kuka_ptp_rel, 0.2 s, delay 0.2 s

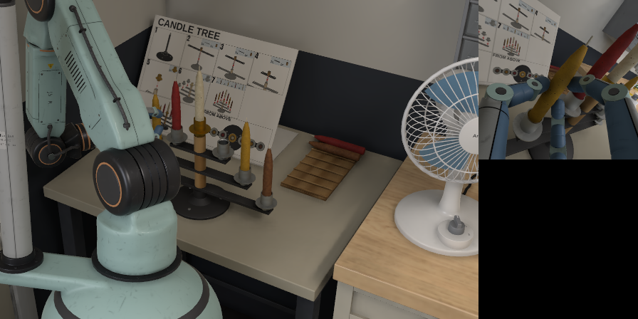R joints -51 36 136 102 -97 89, 318 61 192, 62 -79 -1, -79 -62 1, 25, tips 0 -20 146, 17 10 146, -19 10 145. Torso joints 222. Base. Camera -1080 -330 1039, 83 12 -55, 16 -99 2

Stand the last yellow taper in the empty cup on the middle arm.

GRIP(36.8)
SET_thumb({thumb_x 0.0, thumb_y -5.7, thumb_z 0.1})
SET_index({index_x 4.6, index_y 2.5, index_z 0.6})
SET_middle({middle_x -4.4, middle_y 3.0, middle_z 0.4})
